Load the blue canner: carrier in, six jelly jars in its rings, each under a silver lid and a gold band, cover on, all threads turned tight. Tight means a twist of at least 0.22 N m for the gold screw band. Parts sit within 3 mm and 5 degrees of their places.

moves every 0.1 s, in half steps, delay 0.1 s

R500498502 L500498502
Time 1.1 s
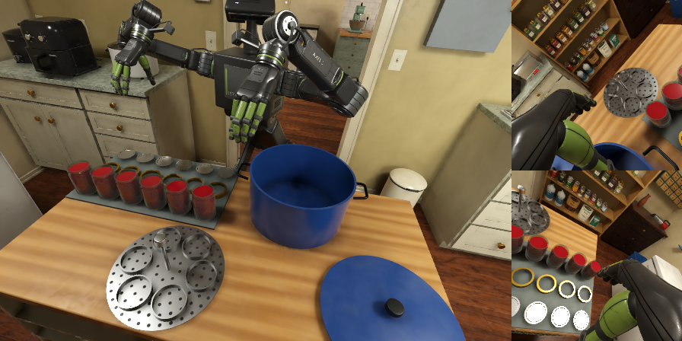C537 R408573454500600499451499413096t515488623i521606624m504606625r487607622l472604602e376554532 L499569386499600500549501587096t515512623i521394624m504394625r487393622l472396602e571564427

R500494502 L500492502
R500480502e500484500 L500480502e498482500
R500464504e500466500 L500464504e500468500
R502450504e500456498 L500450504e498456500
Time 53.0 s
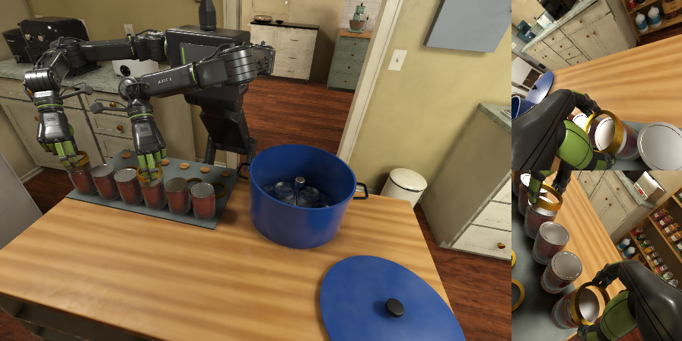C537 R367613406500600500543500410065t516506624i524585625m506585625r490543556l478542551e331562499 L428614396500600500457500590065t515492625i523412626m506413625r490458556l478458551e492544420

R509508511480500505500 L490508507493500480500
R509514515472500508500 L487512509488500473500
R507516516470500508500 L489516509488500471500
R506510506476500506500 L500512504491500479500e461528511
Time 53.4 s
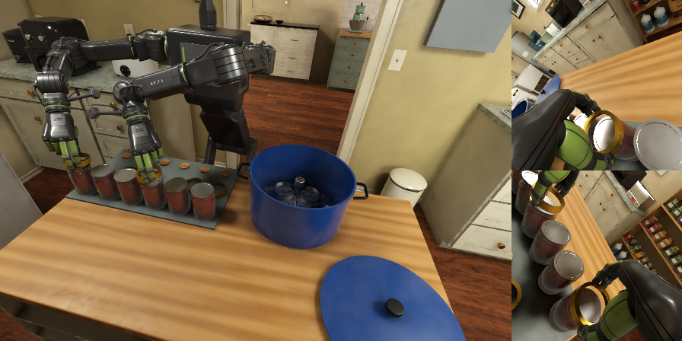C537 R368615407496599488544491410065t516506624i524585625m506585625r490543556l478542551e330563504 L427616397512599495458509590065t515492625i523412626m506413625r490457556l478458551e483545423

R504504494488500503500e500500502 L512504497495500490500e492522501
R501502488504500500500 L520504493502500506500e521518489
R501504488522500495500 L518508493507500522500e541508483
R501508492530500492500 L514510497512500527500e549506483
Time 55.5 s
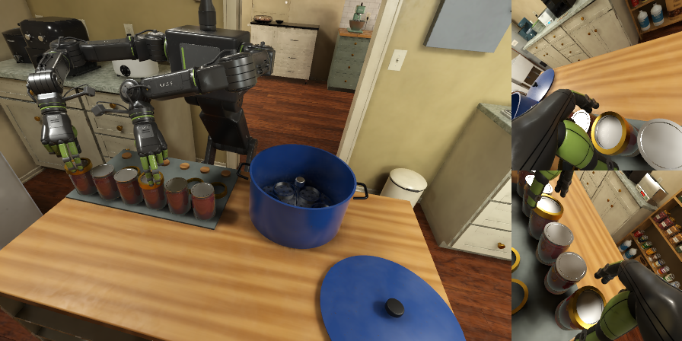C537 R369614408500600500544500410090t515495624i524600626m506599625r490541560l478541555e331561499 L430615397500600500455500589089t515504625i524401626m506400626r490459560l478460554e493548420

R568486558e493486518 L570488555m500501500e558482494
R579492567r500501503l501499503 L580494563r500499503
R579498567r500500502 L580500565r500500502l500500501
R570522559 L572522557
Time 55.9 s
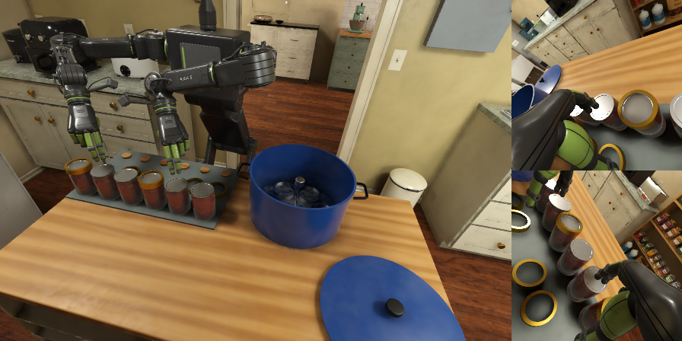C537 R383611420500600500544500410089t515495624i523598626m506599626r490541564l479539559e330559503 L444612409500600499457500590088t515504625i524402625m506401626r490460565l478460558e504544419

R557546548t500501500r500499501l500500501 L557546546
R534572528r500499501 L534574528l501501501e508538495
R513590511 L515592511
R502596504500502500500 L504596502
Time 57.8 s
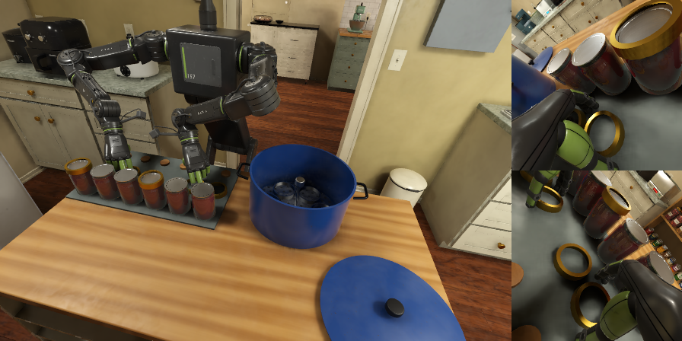C537 R393642428500600500543500410088t515496624i523598626m506599626r490540566l478539560e331572502 L454642417500600500457500590088t515504625i524402625m506401626r490460566l478461560e508562417

R500500502t500512500i500490500m500489500 L502502500t500489500i500513500m500511500
R500502500 L502504500
Rt500510500i500491500m500489500 Lt500491500i500512500m500511500
Rt500503500i500492500 Lt500496500i500501500m500505500
Rt500504500i500501500m500498500 Lt500504500i500499500m500505500
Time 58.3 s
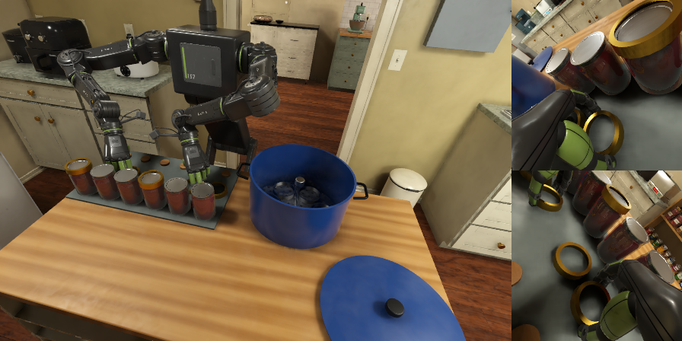C537 R393642428500600500543500410068t515506625i523589626m506589626r490540566l478539560e331572502 L454643417500600500456500590068t515495625i524413625m506412626r490460566l478461560e508562417

R502494502t500515500i500498500m500495499r500500498l501500498 L502496500t500498500i500503500m500502499
R502480502t501525498i499493500m500491498r500500497 L502480502t500487500i499508500m500506499r500499498l501500498
R502460502t501525497i499489500m500488498r500500497l501500497 L502460502t501475498i499512499m500508498r500500497
R502430502t501524497i499488500m500486498r500500497 L502432502t501474498i499512500m500510499r500500497l501500497
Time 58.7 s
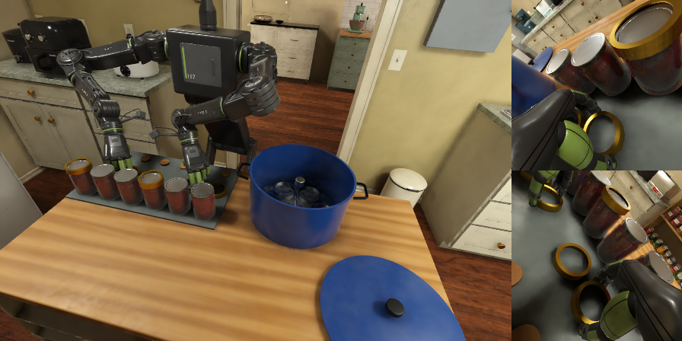C537 R393641428500600500543500410066t515508625i523589626m506589625r490540564l479539558e331571502 L454642417500600500457500590066t515496625i524414625m506415625r490460566l479461559e508561417

R502406500r500500497l501500497 L500408502t502474497i499514499m500512498r500500497e512442501
R502396498r500500497 L502396500r500500497l501500498e518430503
R499402490r500500497l500500498 L499400492502500500500r500500497l500500498e516434507
R493426460r500500497l500500498 L493426462r500500497l500500498
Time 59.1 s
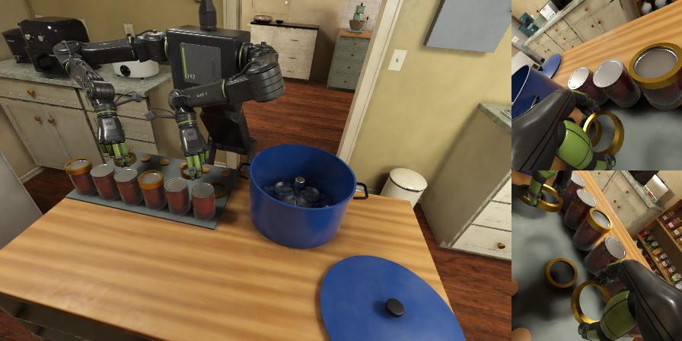C537 R393623428500600500543500410065t516509625i523588626m506588625r490540561l480539555e330564504 L454624416500600499457501590064t515494625i524414625m506415625r490460562l479461556e511550418

R489456429 L487456431
R486480407r500501498l500501498e526488438 L484480409r500499497l500499498
R484494403e528494440 L484494405
R487500425e525502452 L487500425
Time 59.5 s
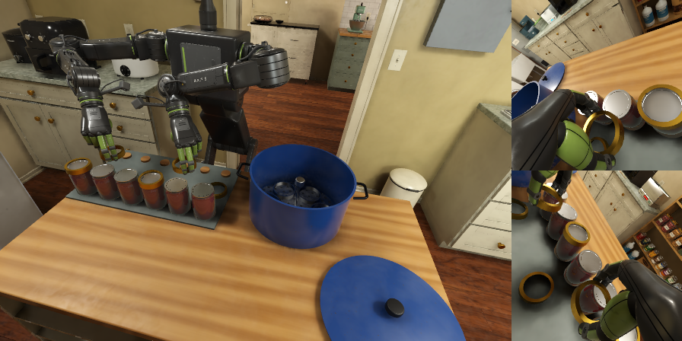C537 R390612414500600500543500410065t516509625i523588626m506588625r491540558l479539553e333559496 L451613403500600500457500590064t515494624i524415625m506415625r490460559l479460554e514544419

R493500452r499501499l500501499e520504465 L491500453r500499499l500499498
R497498480 L497498480
hold
Rr500502499l500501500 Lr499499499
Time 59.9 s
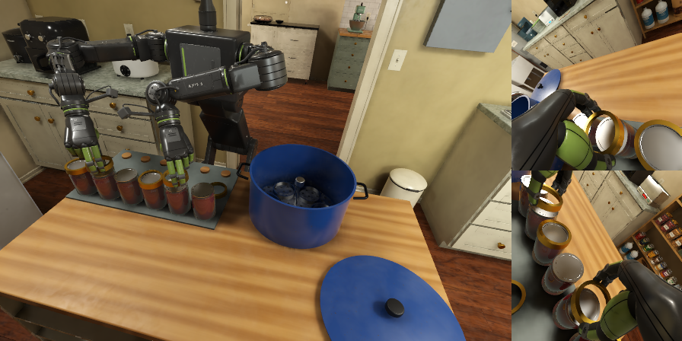C537 R388613402500600500543500410065t516509625i523588626m506588625r490541556l478541551e337559488 L449614391501600501457500590064t515494624i524415625m506415625r490459557l478459551e512545418

hold
hold
hold
R502500502 L500500502
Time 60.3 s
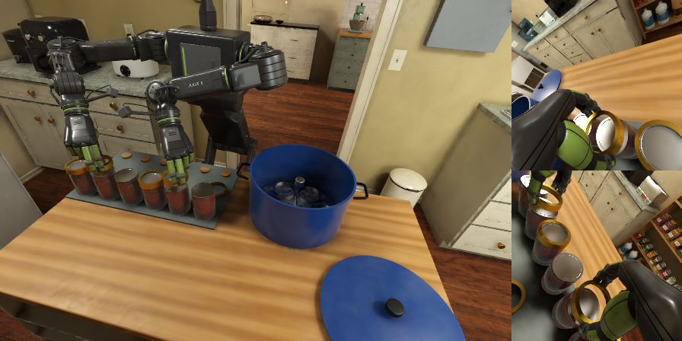C537 R388613402500600500543500410065t516509625i523588626m506588625r490543556l478542551e337559488 L449613391500600500457500590064t515494624i524415625m506415625r490458556l478459551e512545418

hold
hold
hold
R503506510486500505500 L494508504495500488500
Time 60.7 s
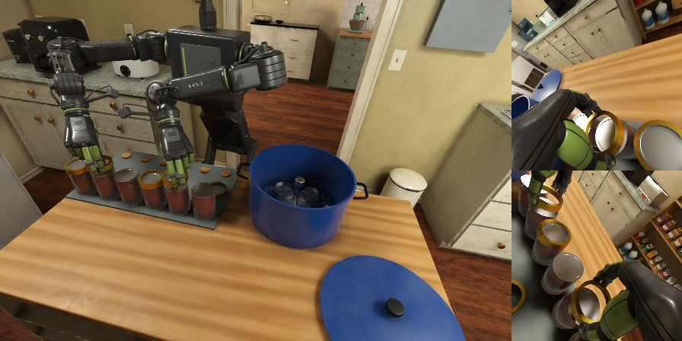C537 R388613402500600500543500410065t516509625i523588626m506588625r490543556l478542551e337559488 L449614391500600500457500590064t515494624i524415625m506415625r490458556l478459551e512545418

R503512518474500508500 L488516505490500477500
R503516520470500508500 L486516507486500471500
R503514512472500508500 L490512507486500473500
R504508500482498505500 L502508502493500482500
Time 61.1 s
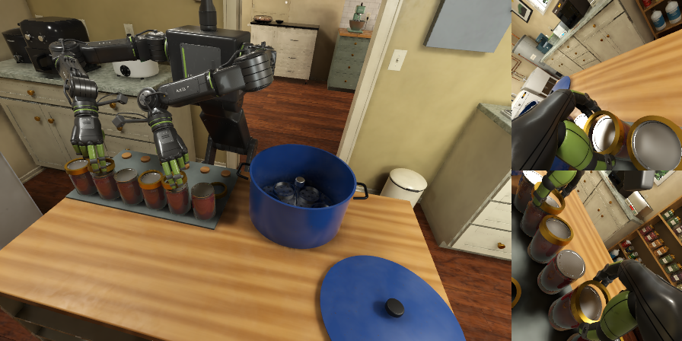C537 R388616404495598483543487411065t516509625i523588626m506588625r490543556l478542551e334562493 L447617392517598493458514590064t515494624i524415625m506415625r490458556l478459551e502546418

R501502490496498500500 L514504497500500496500
R501504486514500497500 L520506495505500514500e532498496
R501508490526500494500 L516510495510500525500
R500506494530500492500 L512508497512500529500
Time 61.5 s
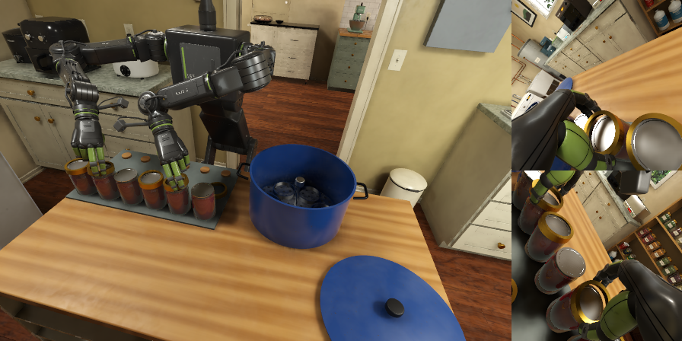C537 R388617402495599485544488411065t516509625i524588626m506588625r490543556l478542551e334563493 L448619391515599493458513590064t515494624i524415625m506415625r490458556l478459551e501547418

R500506496526500492500 L508508499512500527500
R502504500516500495500 L504506502
R502502506 L500504502502500506500
R502500506
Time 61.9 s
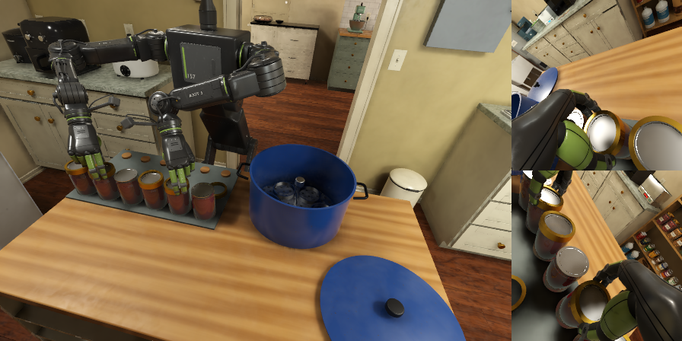C537 R388619402500600500543500410065t516509625i524588626m506588625r490543556l478542551e337561488 L449621391500600500457500590064t516494624i524415625m506416625r490458556l478459551e511549418

L498500504
hold
hold
R502500502500498500500t500518498i499491500m500489499 L500498504500498500500t501481499i499511500m500508499r500499499
R500498502500496500500t500506500i500497500m500496500 L500498504500496500500t500494500i500504500m500503500r500499500
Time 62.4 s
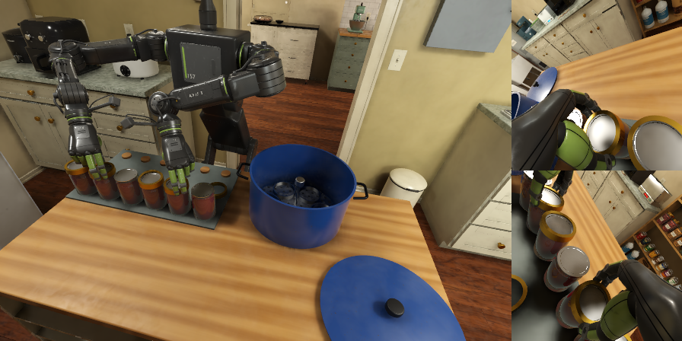C537 R388619402500600500544500410065t515509625i524588626m506588625r490543556l478542551e337561488 L449621391500600500457500590064t515494624i524415625m506416625r490458556l478459551e511549418

R500496504t500499500i500501500m500501500 L500496502t500501500i500499500m500499500r500501500
R500492504t500497500i500503500m500503500 L500492502t500503500i500497500m500497500r500501500
R502480502t500495500i500505500m500505500 L502480502t500505500i500495500m500495500
R504468504t500487500i500508501m500510500r500498504l501498502 L504468504t500512500i499488500m500486500r500500503l500501504
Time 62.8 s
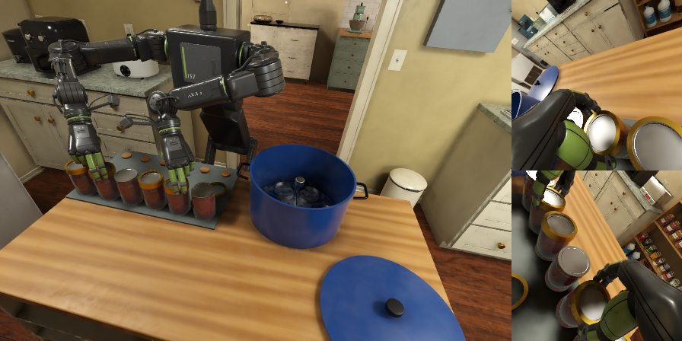C537 R388619402500600500545500411070t515506625i524591626m506591625r490543556l478542551e337562488 L448620391500600500455500589070t515497624i524412625m506413625r490458556l478459551e511549418

R513466511t500490500i500509500m500507500r500499504l500499503 L513466511t500508500i499490500m500489500r500501504l500501503
R523470520500502502500i500502499r500498507l500498506e498480500 L526472522500502500500i500495500r500501507l501502506
R547478539500504502500i500500499e500482500 L549480539500504500500t500499500m500499500l501501504e547480507
R570486557i500499499r500500503l500500503e500488500 L570488555r500500504l500500503e563482510
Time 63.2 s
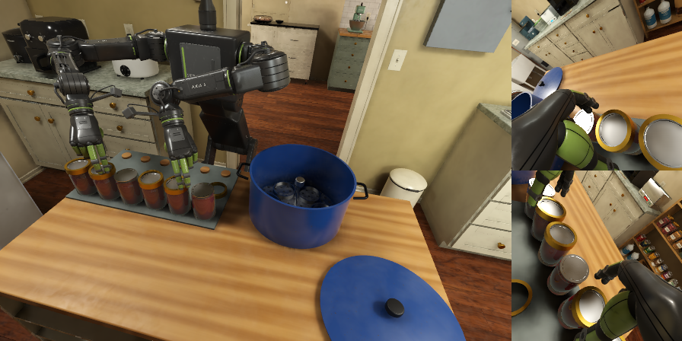C537 R391613405500600500544500410088t515495625i524598626m506599626r490541562l478540556e336558489 L452614394500600500456500590089t515505625i524401626m506401625r490460562l478461556e514546418

R581492567r500500502l501500502e504494498 L578494565r500500502l500500502e571492511
R580500565r500500502e507500489 L578502565r500500502e569500513
R570522557e509514481 L572522559e557512512
R555546546r500500501l500500501e513528483 L559544548l501500501e543524509
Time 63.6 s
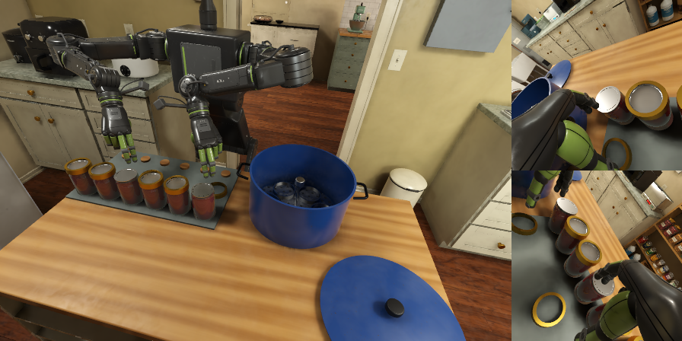C537 R408612418499600499543500410088t515495625i524598625m506599626r490541565l479539559e337557488 L468614407500600499457500590089t515505625i524402626m506401625r490460565l478461559e529543421

R532572528r500500501e509542487 L534572528e516538499
R513592511e509552491 L513590511
R502596504500500498500e508554497 L500594502
R498588502 L500588500
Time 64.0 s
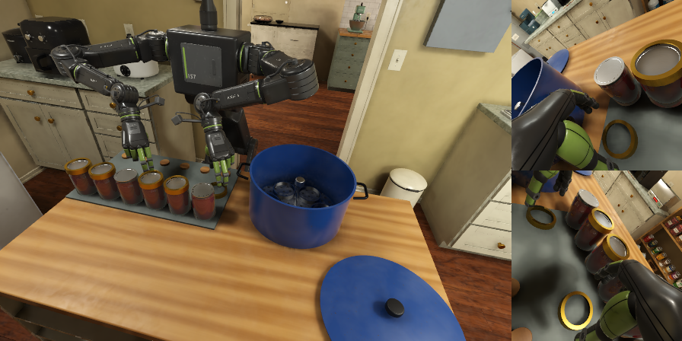C537 R414629423500600500543500410088t515495625i524598625m506599626r490541566l478539559e339565485 L475630412500600500457500590089t515505625i524402626m506401625r490460566l479461560e533551421

R500564502 L500564502
R502538504 L500538504
R500516504 L502516502
R500504502 L502504502
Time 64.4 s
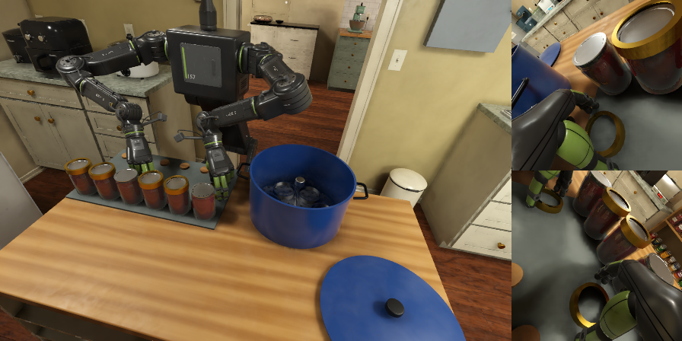C537 R413642423500600500543500410088t515495625i524598625m506599626r490541566l478539559e340574485 L474642412500600500457500590089t515505625i524402626m506401625r490460566l479461560e530560420

hold
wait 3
R500496502 L500496502
hold
R500496504 L500496502
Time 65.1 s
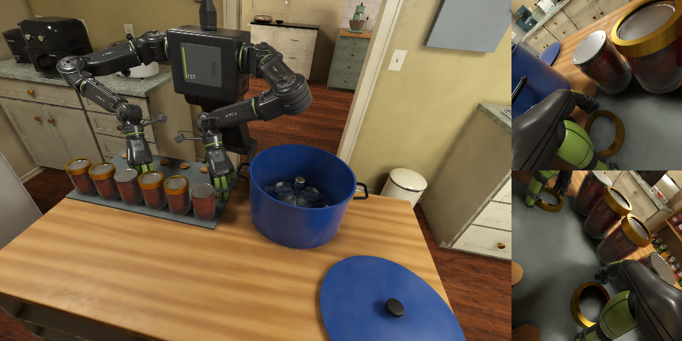C537 R413642423500600500543500410088t515495625i524598625m506599626r490541566l478539559e340574485 L475643412500600500457500590089t515505625i524402626m506401625r490460566l479461560e530561420

hold
R500498502
L500498502
R500500500t500511500i500488500m501489500 L500500502t500489500i500511500m500512500
R500504498 L498502500
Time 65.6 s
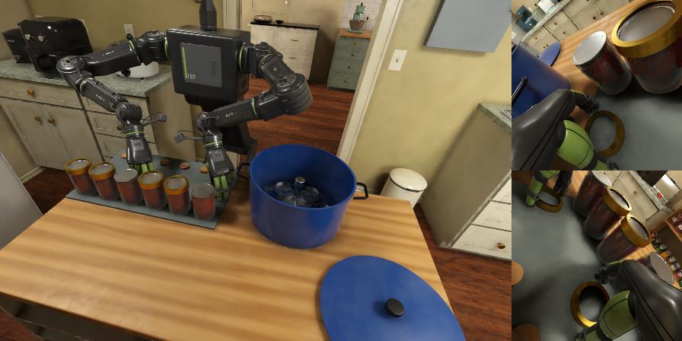C537 R413642423500600500543500410088t515495625i524598625m506599626r490541566l478539559e340574486 L474642412500600500457500590089t515505625i524402626m506401625r490460566l479461560e530560420

R502506500t499509500i500489500m500489500 Lt500490500i500510500m500512500
Rt499508500 L500500500t500492500i500503500m500505500
R500500502t500497500i500501500m500495500 Lt500501500i500499500m501500500
Rt501502500i500498500m500498500 Lt500491500i499503500m500504499r500500499l500500499
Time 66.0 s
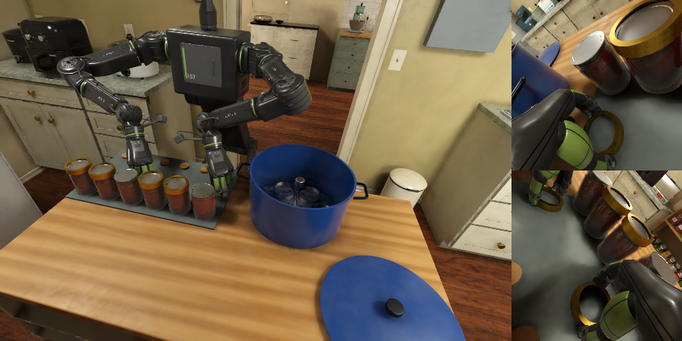C537 R413642423500600499543499410068t515505625i524587625m506588626r490541566l478539559e341574485 L474643412500600500457500590067t515495625i524412626m506413626r490460566l479461560e530561420

R498490502t501512500i499493500m500494499r500500498l501500498 L500490502t501482499i499509500m500509499r500500497l500500497
R500474502t501524498i499488499m500490498r500500497 L500472502t501475498i499512500m500512498
R500444502t501526498i499488499m500489498r500500497l501500497 L500444502m500512498r500500497l501500497
R500416502t501526497i499486499m500488498r500500497e492448497 L500418504t501475497i499513499m500514498r500500497e512448503
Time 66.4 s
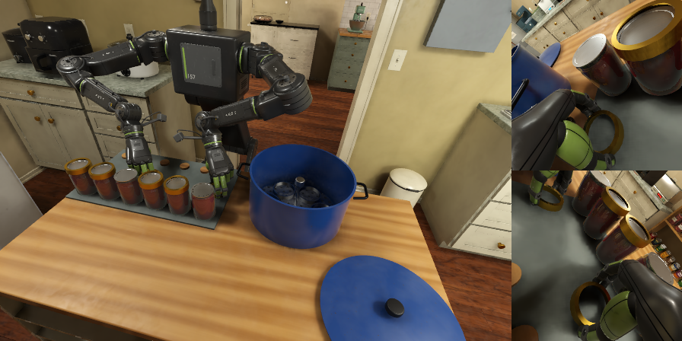C537 R413640423500600500543500410066t515506625i524586625m506586625r490541564l479539558e340573485 L474641412500600500457500590065t515493625i524413626m506414625r490460563l479461557e530560420

R500400500m500487498r500500497l501500498 L500400502l501499498e515434507
R500396496r500500497l500500498 L498394498r500500497l500499498
R496412476r500500497l500500498 L495412478m500513498l500500498
R488442445 L488442447r500499497l500500498
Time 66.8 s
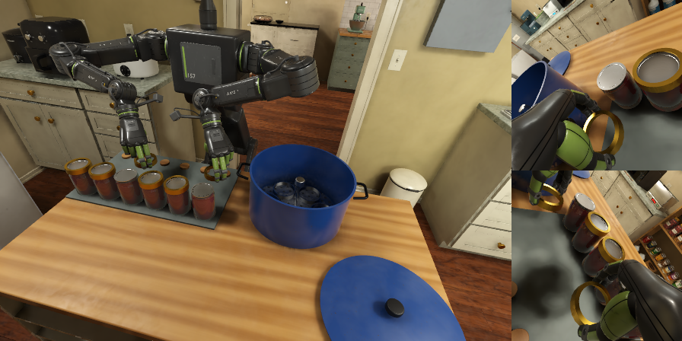C537 R413621422500600499543499410065t515506625i524585625m506586625r490540561l479539555e338561485 L474621411500600500457500590064t515493625i524414625m506415625r490460560l479460554e534547422

R482470417r500501497l500501498 L485468419
R482490403 L480488405e484494497
R484500415 L482500415r500499498l500499499e482496495
R486500441r499501499l500501499 L488500439
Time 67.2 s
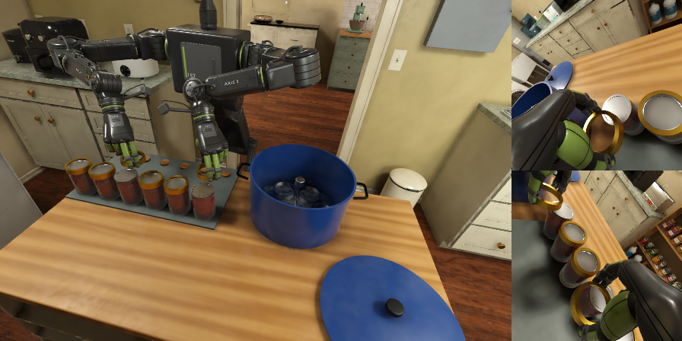C537 R410613406500600500543500410065t515506625i524585625m506586625r490541557l479540553e343558479 L471613396500600500457500590064t515493625i524414625m506415625r490459558l479460552e533544422

R492496466 L494496466
Lr499499499l500499499
Rr500501499l500501499 L498496502
hold
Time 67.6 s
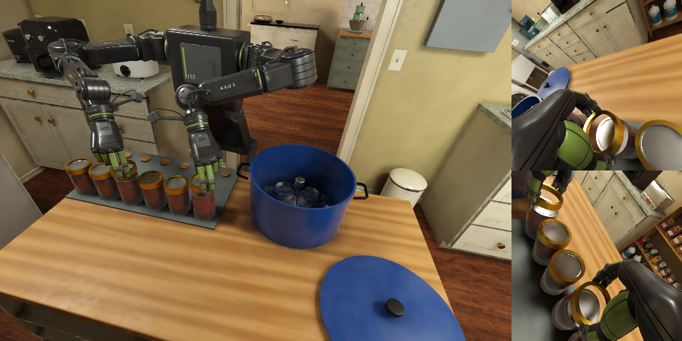C537 R408613397500600500543500410065t515506625i524585625m506586625r490542557l478541552e346558476 L469613387500600500457500590064t515493625i524414625m506415625r490458556l478459551e531544422

hold
hold
L500500502
R498498502 L500500502
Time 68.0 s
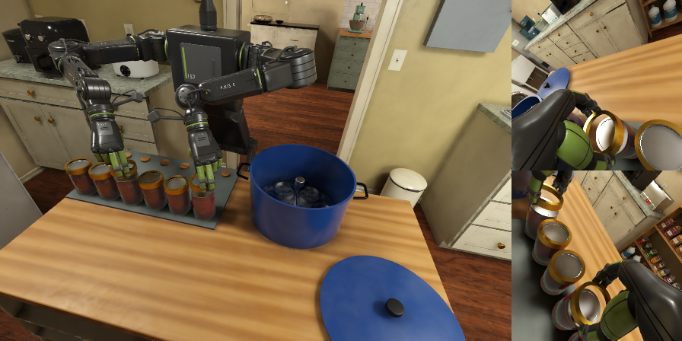C537 R408613397500600500543500410065t515506625i524585625m506586625r490543556l478542551e346558476 L469613387500600500457500590064t515493625i524414625m506415625r489457556l478458551e531544422

hold
R500498502
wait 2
R503504510488500505500 L492506505495500488500
R505512518474500508500 L484514505490500475500
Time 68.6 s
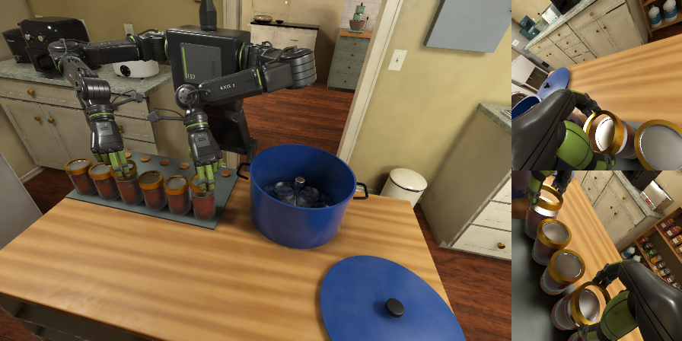C537 R408613397500600500543500410065t515506625i524585625m506586625r490543556l478542551e346558476 L469614387500600500457500590064t515493625i524414625m506415625r489457556l478458551e531544421

R503516520468500508500e485516519 L482518505488500471500
R501514512472500508500 L488514505488500473500
R500508500482500505500 L500506502493500482500
R499504492496500500500 L512504499498500496500
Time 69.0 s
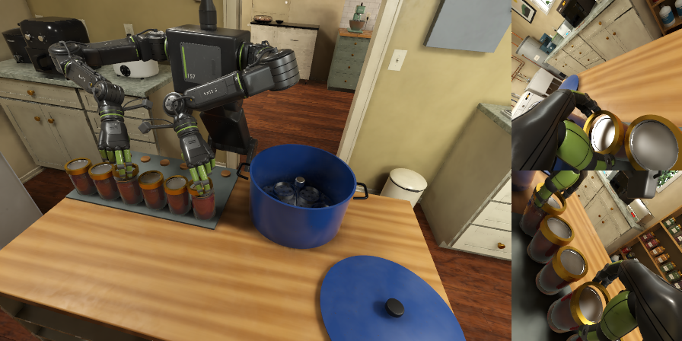C537 R408616399494598480544485411065t515506625i524585625m506586625r490543556l478542551e343561479 L466617387519598492458515590064t515493625i524414625m506415625r489457556l478458551e518545419

R499504488514500497500 L518506497505500514500
R499506490526500494500 L516510497510500525500
R500506494530500492500 L510508497512500529500
R500506496526500492500 L506508500512500527500
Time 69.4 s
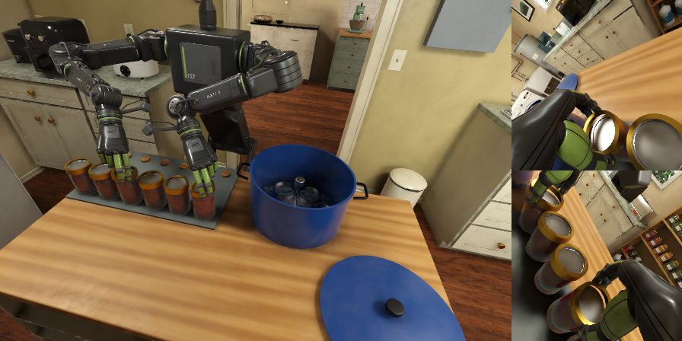C537 R408618397496599487543490410065t515506625i524585625m506586625r490543556l478542551e344561477 L468619386512599495458510590064t515493624i524414625m506415625r489457556l478458551e523546419

R500504500516500495500 L502506502
R502502504 L498504504500500506500
R500502506 L496500504
L498500504500500500500
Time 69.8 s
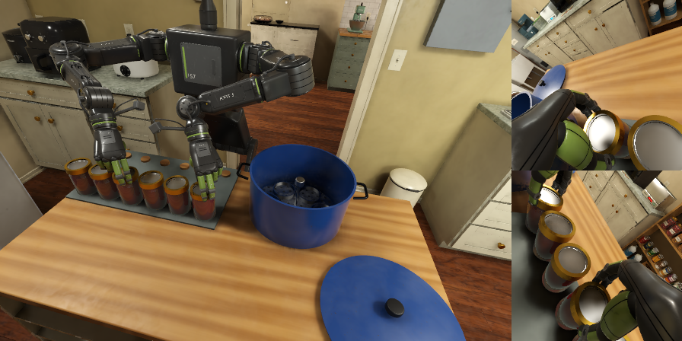C537 R408619397500600500543500410065t515506624i524585625m506586625r490543556l478542551e346560475 L469621386500600500457500590064t515493624i524414625m506415625r489457556l478458551e530548421

hold
hold
R500498504500498500500t500513500i499493500m500494500 L498500502500498500500t501487500i499506500m500506499
R500498504500496500500t500501500i500500501m500499500 L498498502500496500500t499500500i500500501m500501500
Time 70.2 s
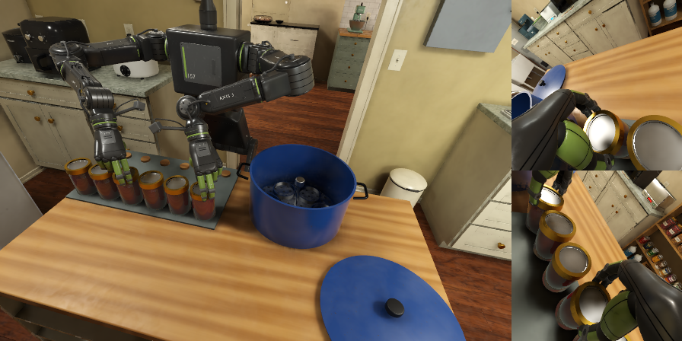C537 R408620397500600500543500410065t515506624i524585625m506586625r490543556l478542551e346560475 L468621386500600500456500590064t515493624i524414625m506415625r489457556l478458551e530548420

R500496504500496500500t500498500i500502500m500502500 Lt500502500i500498500m500498500
R500492502t500496500i500504500m500504500 L500492504t501504500i500496500m500496500
R500480502t500490500i500511500m500510500r500499502l500499501 L500480504t501508500i500492499m500491500r500501502l500501501e498486502
R500466504t500488500i500513500m500513500r500497503l501498505e500480498 L500468502t501507500i500492500m500491500r501503503l501503503
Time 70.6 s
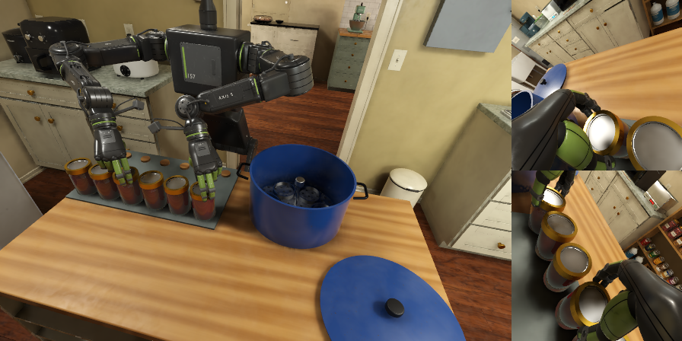C537 R408619397500600500545500411073t515502625i524590626m506590625r490543556l478542551e346560475 L468620386500600500455500589072t514497624i524410626m506411625r489457556l478458551e529548420

R499458512500502500500t500493500m500509500r500498506l500499503e496474504 L500470502t500504500i500496500m500495500r500502506l500501504
R495456520502506496500i500502500r500499504l501499505e489478513 L500472502r500501504l501501503e496492500
R474466532507518485500r500500503l501499504e472490534 L498468506t500499500r500500503l500499504e502488504
R451474541510532473500r500500502 L493458511r500500502l501501504
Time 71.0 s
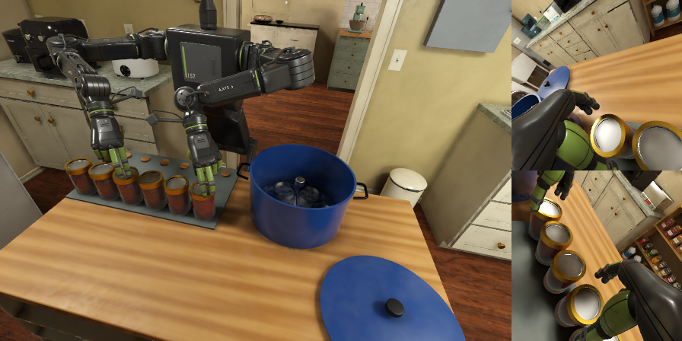C537 R407611400503600501542500409093t515493625i524601626m506601626r490540562l478540556e345555477 L468614386500600500455500589084t515503624i524404625m506404625r490460561l478460555e530544421

R435482546512542465500r500500502l500500502 L479458521500496500500r500500502l501501504
R429490547509548461500r500500502 L466466534500492500500r500500502
R427498547507548459500r500500502l500500501 L459480543500490500500r500500502
R429498547503548458500r500500502 L457490545500488500500r500500502
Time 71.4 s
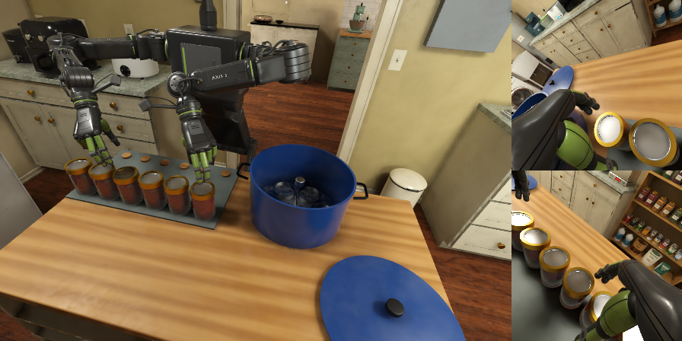C537 R394608410529596503511499401093t515493625i524600626m506601626r490540564l478540559e334557493 L463606391500600500452500588083t515502624i524404625m506404625r490460564l479461559e527541421

R431498547499548458500 L457496545500486500500
R431498549495548460500e475508608 L459496547500486500500e438480498
R433498551491548460500 L459496547500486500500e434470502
R433496551489548463500 L459494545500486500500e432468507
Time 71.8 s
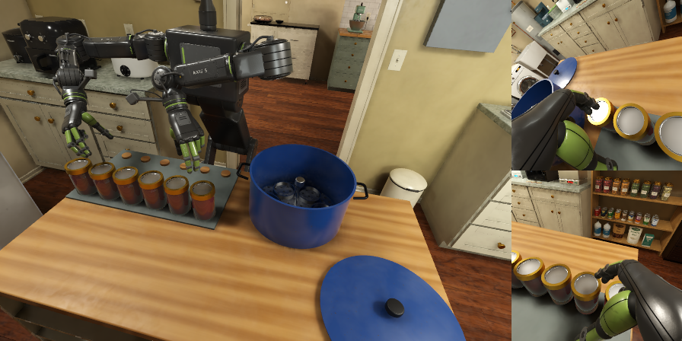C537 R380607419556582485475499403092t515493625i524600626m506601626r490540566l479539559e326561516 L454606401500600500443500582083t515502624i524404625m506404625r490460566l479461560e515539420

R433500551485548463500 L459496545500486500500e433472511
R439502546482546465500 L461496543500486500500e439484510
R458504533484536473500 L470496534500490502500
R475506518489524483500 L482496523500494502500
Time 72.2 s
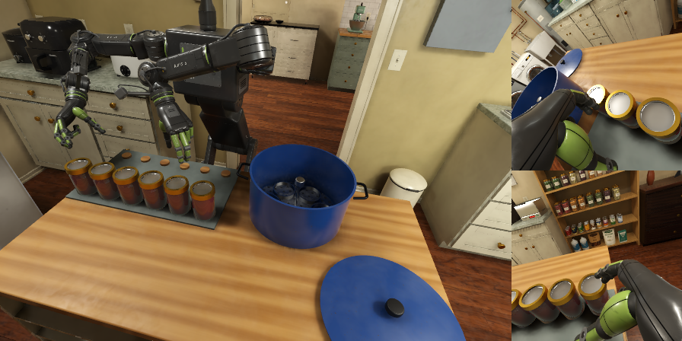C537 R366607428565562456444499417092t515493625i524600626m506601626r490540566l479539559e326561539 L445605411500600500435501576083t515502624i524404625m506404625r490460566l479461560e501533422

R483512509491520487500 L487498515500494500500
R483512509491520487500 L487498515502494500500
R483512511489518487500 L485498519500496500500
R485510509491516491500 L489498517500496500500
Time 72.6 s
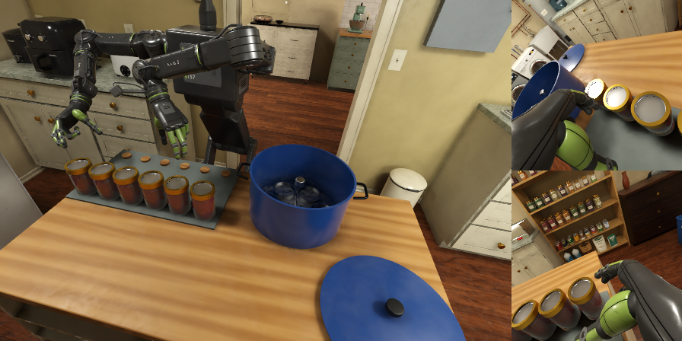C537 R361609430563552442432500426092t515493625i524600626m506601626r490540566l479539559e327562545 L441605414500600500432500573083t515502624i524404625m506404625r490460566l479461560e496534422

R492510503494510494500 L493498513
R500508498496506496500 L497498508
R504510494496504496500e500518494 L497498508500498500500e494500500
R504510494496504498500e502528498 L497498508e488500503
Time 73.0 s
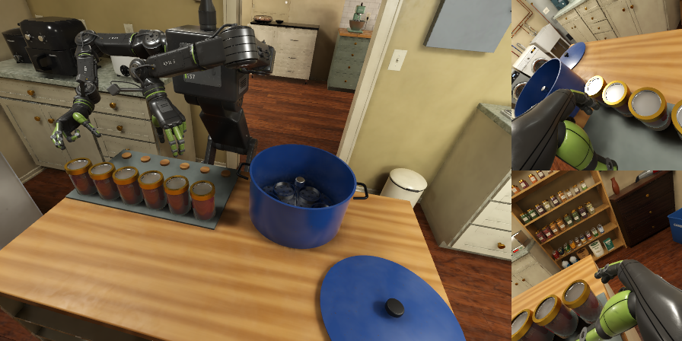C537 R359612430561546436428500431092t515493625i524600626m506601626r490540566l479539559e327562545 L439605416500600500431500572083t515502624i524404625m506404625r490460566l479461560e493534423

R502514496496506496500e504534502 L495498508500498500500e488500503
R496512498496508496500e506536506 L495498508500498500500e490506501
R496512500496508496500e506532506 L497498510500498500500e492510499
R498512498496506498500e506528504 L497498508500498500500e494512498
